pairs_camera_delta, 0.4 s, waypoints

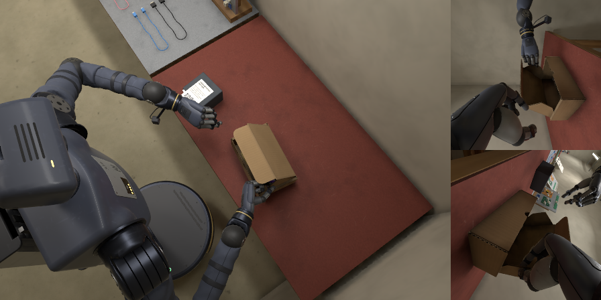R 153 120 1010, 89 -32 32, -41 -86 30, 0, tips 15 37 123, 17 48 123, 6 45 63, -10 42 56, -22 41 51. L -33 -109 1030, 80 -5 59, -45 -72 54, 17, tips 15 -24 125, 16 -69 125, 6 -44 74, -9 -40 66, -21 -39 59. Base. Camera 1115, -4 -31 -95

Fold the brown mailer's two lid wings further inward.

R: position x=+0 y=+0 z=+0 rotation rx=-0.1 ry=+0.0 rz=+0.0 grip=+1 thumb thumb_x=+3 thumb_y=+27 thumb_z=-12 index index_x=+5 index_y=-22 index_z=-13 middle middle_x=+0 middle_y=-1 middle_z=+0 ring ring_x=+0 ring_y=+0 ring_z=+1 little little_x=+1 little_y=-1 little_z=+1 | L: position x=+0 y=-29 z=-31 rotation rx=-12.6 ry=-10.7 rz=-1.8 grip=+4 thumb thumb_x=+0 thumb_y=+3 thumb_z=+0 index index_x=-1 index_y=-3 index_z=+0 middle middle_x=+0 middle_y=+1 middle_z=+0 ring ring_x=+0 ring_y=+0 ring_z=+0 little little_x=+0 little_y=+0 little_z=-1
